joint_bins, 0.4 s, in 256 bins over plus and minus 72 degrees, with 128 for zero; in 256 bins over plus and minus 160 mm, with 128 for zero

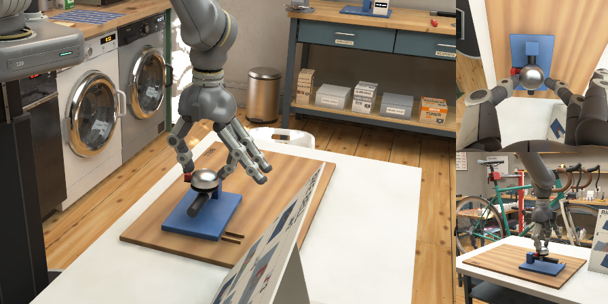R joints -14 41 -9 99 -3 46 -31, 622 70 988, 1 0 -100, 95 32 1, 50, tips 0 -38 175, 30 119 162, 0 36 178, -30 124 158. Torso joints 890. Camera 1243 -713 1478, -53 74 -42, 80 60 4

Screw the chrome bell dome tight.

144 128 149 128 105 128 59 84 128 128 128 128 131 126 128 128 128 128 128 128 128
